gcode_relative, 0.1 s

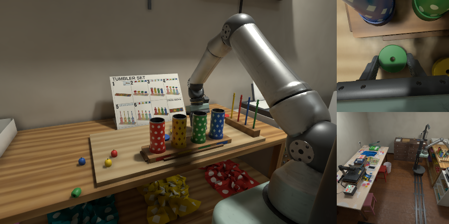R 559 -56 40, -26 -1 -97, 0 100 -1, 57. Base. Camera -148 447 419, 86 -40 -33, -42 -91 1

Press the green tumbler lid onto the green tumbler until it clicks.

G91 G1 X0.0 Y0.0 Z10.5 A0.0 B0.0 C0.0 S47.2
